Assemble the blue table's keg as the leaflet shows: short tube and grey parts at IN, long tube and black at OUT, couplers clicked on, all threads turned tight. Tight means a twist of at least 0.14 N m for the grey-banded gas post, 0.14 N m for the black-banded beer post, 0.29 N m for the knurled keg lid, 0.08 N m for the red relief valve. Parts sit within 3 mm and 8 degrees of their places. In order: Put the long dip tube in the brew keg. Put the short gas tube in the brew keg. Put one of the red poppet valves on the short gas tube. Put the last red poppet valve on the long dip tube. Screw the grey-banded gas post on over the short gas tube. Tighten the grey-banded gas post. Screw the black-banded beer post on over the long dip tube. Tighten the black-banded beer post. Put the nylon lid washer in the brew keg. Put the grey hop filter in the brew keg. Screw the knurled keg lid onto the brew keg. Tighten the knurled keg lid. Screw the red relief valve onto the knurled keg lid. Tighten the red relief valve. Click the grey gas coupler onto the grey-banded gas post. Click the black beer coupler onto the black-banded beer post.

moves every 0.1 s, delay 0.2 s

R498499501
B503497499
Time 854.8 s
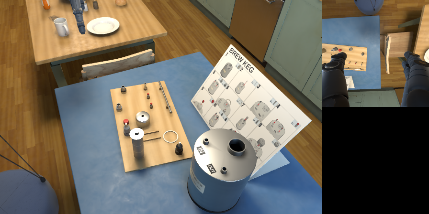C547 R424626485500600500472500596152t500408677i515590678m485590678e425508379

B511491496
B521482491
B529473487
B536467485
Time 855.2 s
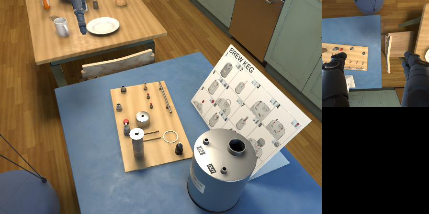C547 R428625483500600500473500596152t500408677i515590678m485590678e427508377

B540464484
B540464483
B537466484
B532471486
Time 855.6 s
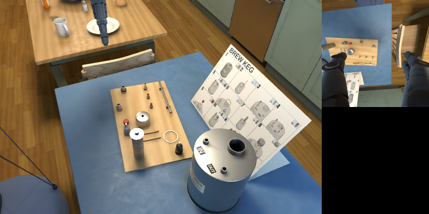C547 R455626463499600500478499598152t500408677i515590678m485590678e448508357

B524478490
B514487494
hold
hold
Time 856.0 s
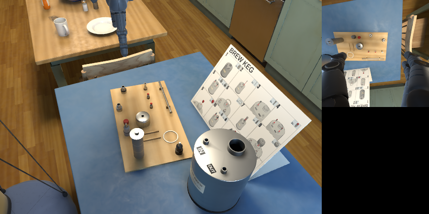C547 R469626451499600501481499598152t500408677i515590678m485590678e458508347

hold
hold
hold
hold
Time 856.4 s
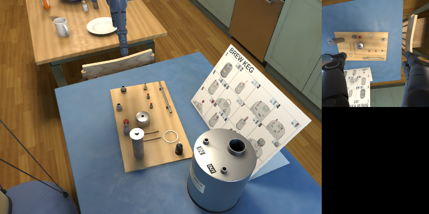C547 R468626451500600500481500598152t500408677i515590678m485590678e459508345

hold
hold
R501496500t500503500i500497500m500497500
R507495498500498500500t500512500i500489500m500489500
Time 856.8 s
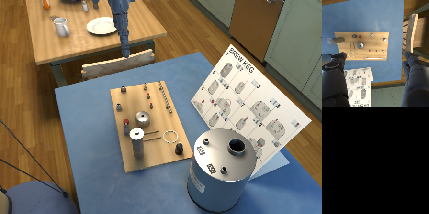C547 R469626451500600500481499598152t500408677i515590678m485590678e459508345

R515502495500494500500i500488500m500488500
R520512493500490500500t500510499i500489499m500489499
R521518493500486500500t500508499i500490499m500490499
R518518494500483500500t500507500i500489500m500489500
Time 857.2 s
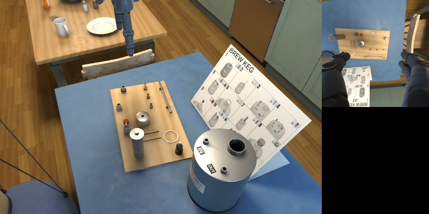C547 R475627449499600500473499596135t500420677i515578678m485578678e460509344

R515516496500482499500t500506500i500488500m500488500e502504502
R513516496500481499500t500506500i500487500m500487500e501503503
R512516496500481499500t500507500i500488500m500488500
R513516496500482499500t500508500i500488500m500488500
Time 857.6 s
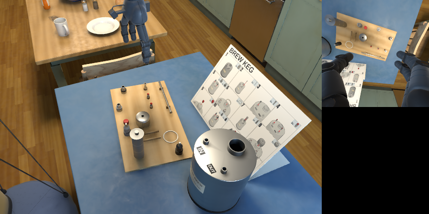C547 R482635446499600500451499587116t500427677i515566678m485566678e461511344

R513516495500482500500t500508500i500488500m500488500
R513517496500481500500t500509500i500488500m500488500
R512518496500481499500t500509500i500488500m500488500
R512518496500482499500t500510500i500488500m500488500e502505506
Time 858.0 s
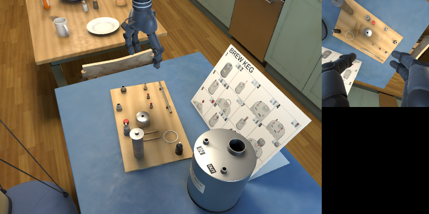C547 R488642444499600500429499570093t500436677i515552678m485552678e462513345

R511517497500482500500t500510500i500488500m500488500
R511516497500481500500t500510500i500488500m500488500
R511518496500481499500t500512500i500488500m500488500
R512517496501481499500t500512500i500488500m500488500
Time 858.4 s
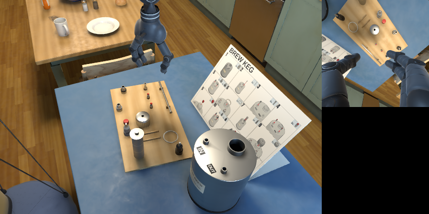C547 R494651442499600500410499544064t500449677i515536678m485536678e463515347

R512518496500482500500t500512500i500488500m500488500
R511518496500482500500t500512500i500494500m500494500
R510519497500481499500t500512500i500495500m500495500e507517501
R510518497501481499500t500512500i500496500m500496500e509520499
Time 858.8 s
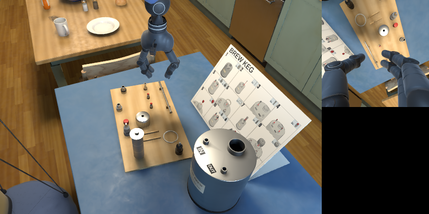C547 R500660440499600500402499518037t500463677i515523678m485523678e464519349

R510518496500481499500t500509500i500499500m500499500e509521499
R510518496500481500500t500510496i500490497m500490497e510524499
R510519497500482500500t500503500i500499500m500499500e510526498
R510519497500482499500t500509497i500493498m500493498e510527497
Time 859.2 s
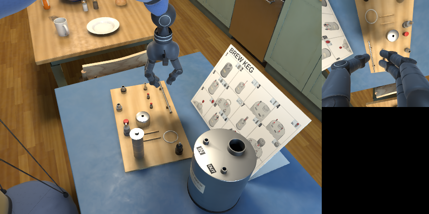C547 R505668438499600500401499489021t500476676i515520678m485520678e468527348

R509519497500481499500t500521492i500485494m500485494e508523500
R508520498500481500500t500500501i500501500m500501500e507523501
R507520499500482500500i500506502m500506502e507524500
R507520498500482499500e506522501
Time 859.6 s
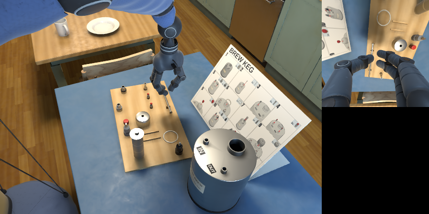C547 R509676436499600500406499465000t500490671i515509674m485509674e470534347

R507520498500481499500i500506502m500506502e504517503
R506520498500481500500e505522501
R504518499500483500500e505522501
R502516499500486499500e503515503
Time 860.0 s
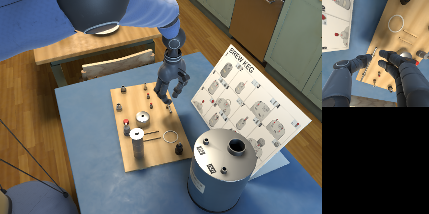C547 R513686435499600500422500438017t500479676i515519678m485519678e473544348

R500510501500491499500e502511503
R498506501500495500500e502511501
R499502500500497500500e502510499
Re501506500
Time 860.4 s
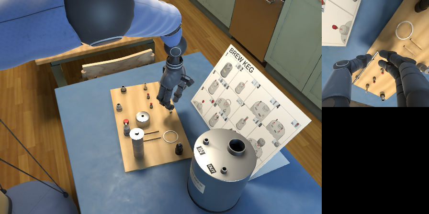C547 R514692435500600500432500427017t500479676i515519678m485519678e474549348

hold
hold
hold
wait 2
R498498501
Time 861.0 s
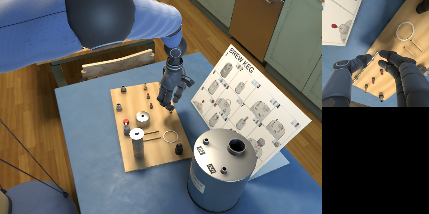C547 R514692435500600500433500426017t500479676i515519678m485519678e474549348

hold
R498498501
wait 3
R499501501
R499503500
R498504500
R498504500
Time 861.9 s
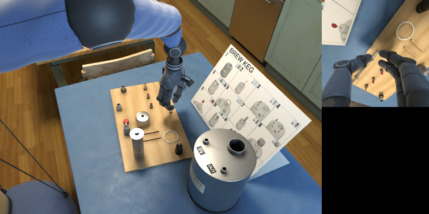C547 R514692435500600500433500426017t500479676i515519678m485519678e474549348

R498505500
R499505500
R499504500
R498504501500499500500
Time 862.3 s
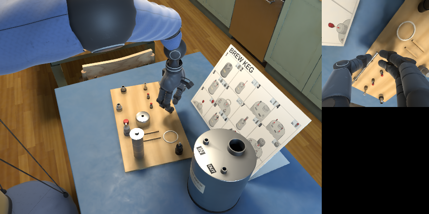C547 R514695435500600500433500426017t500479676i515519678m485519678e475551348

R498505501
R499505501
R499504500
R499504500
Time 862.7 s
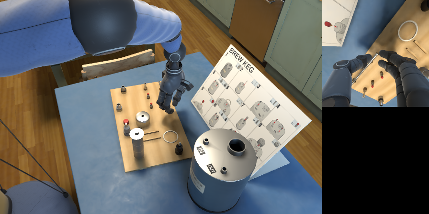C547 R513697435500600500434500425017t500479676i515519678m485519678e475553348

R499504500
R499504500
R499504500
R499504501e502512499
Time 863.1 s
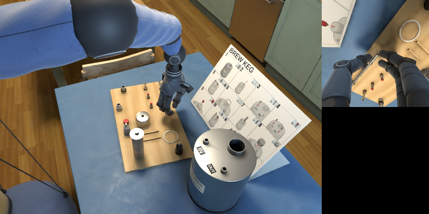C547 R513699434499600500434500425017t500479676i515519678m485519678e475554349

R499504501e503517497
R499504500e503517496
R499503500e501510500
R499502501e500505503
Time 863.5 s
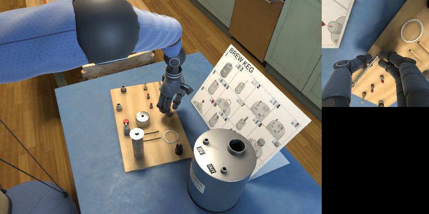C547 R514702434500600500434500425017t500479676i515519678m485519678e476559347

R498501501e500504503
R498500501e501506500
R498501501e501507500
R499501501e500505502
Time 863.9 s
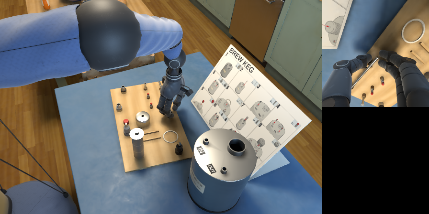C547 R514703434500600500434500425017t500479676i515519678m485519678e476560347

R499501501
R499500501
R499500501
R499501500
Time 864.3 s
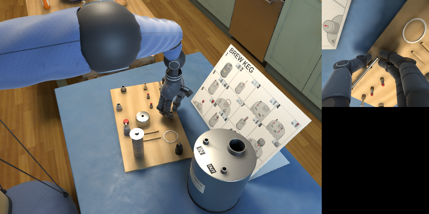C547 R513704434500600500434500425017t500479676i515519678m485519678e476561347

R499501500
R499499501
hold
hold
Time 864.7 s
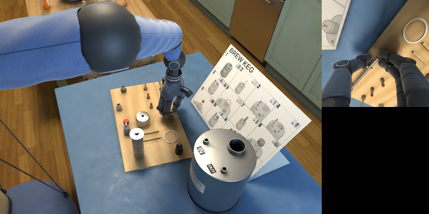C547 R514705434500600500434500425017t500479676i515519678m485519678e476561347

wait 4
R499497499t500501500i500498500m500498500
R499496499t500504500i500496500m500496500
hold
R499498500t500504500i500496500m500496500
Rt500504500i500496500m500496500
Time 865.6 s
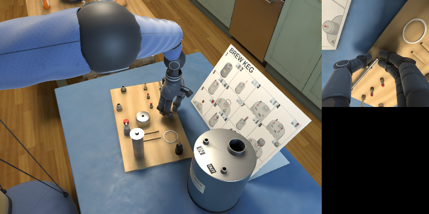C547 R514704434500600500434500425013t500481676i515517678m485517678e476561347

Rt500504500i500496500m500496500
Rt500504500i500496500m500496500
Rt500504500i500496500m500496500
Rt500504500i500496500m500495500
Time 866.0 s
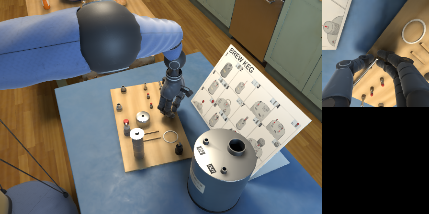C547 R514704434500600500434500425005t500485676i515513678m485513678e476561347

Rt500499500i500499500m500499500
Rt500501499m500499499
hold
Rt500503499i500499499m500497499
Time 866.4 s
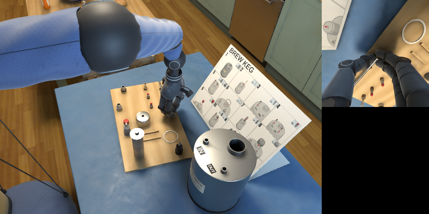C547 R514704434500600500434500425000t500487677i515509678m485511679e476561347

Ri500499500
hold
Rt500502500
hold
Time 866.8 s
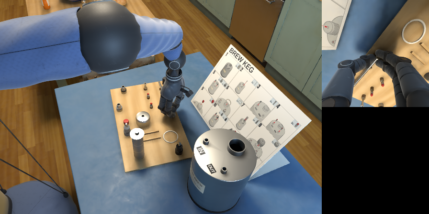C547 R514704434500600500434500425000t500488676i515509677m485511678e476561347

hold
hold
R499495501
R499491501
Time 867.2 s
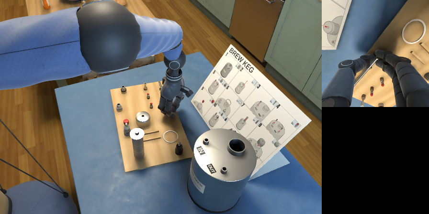C547 R514704434500600500434500425000t500488677i515509678m485511678e476561347

R498487502
R498484503
R498479504
R498473506
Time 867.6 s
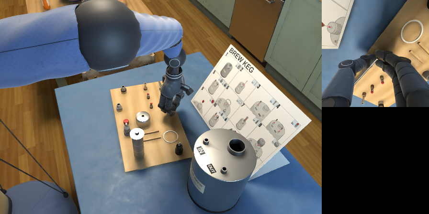C547 R514701434500600500434500425000t500488677i515509678m485511678e476559346

R496468510
R494465515
R494463518
R493465521
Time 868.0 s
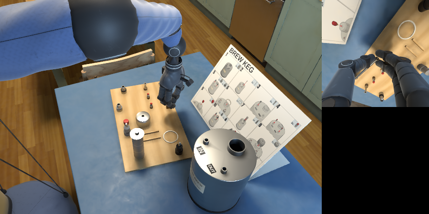C547 R513689438500600500434500425000t500488677i515509678m485511678e475550347

R492467525e492482520
R491469527e492486523
R491471531e491488525
R490475533e491493528
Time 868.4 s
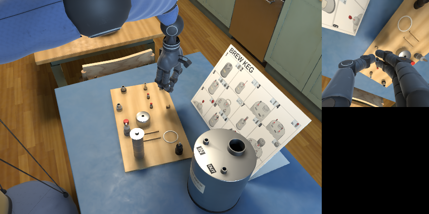C547 R510674447500600500434500425000t500488677i515509678m485511678e472542354

R489479535e490494530
R489482535e490497531
R489485536
R489489535
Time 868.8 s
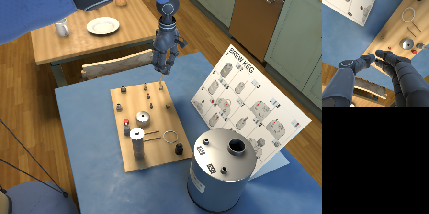C547 R506664461499600500434500425000t500488677i515509678m485511678e467538366

R490493531
R492496526
R494494519
R495491514
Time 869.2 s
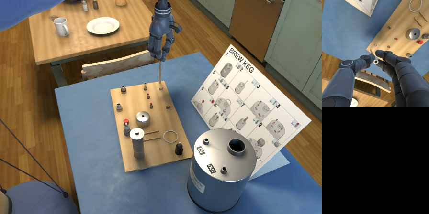C547 R503661474499600500434499425000t500488677i515509678m485511678e464538376

R497483509
R497477504
R499474498
R501475491
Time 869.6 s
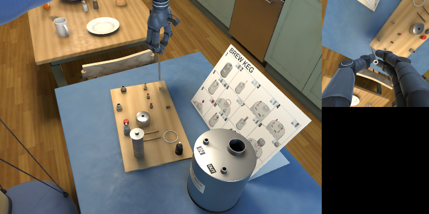C547 R501657480499600500434500425000t500488677i515509678m485511678e461537382

R504474483500501500500
R507473475499503500500
R510471468499504500500
R511471463499505501500
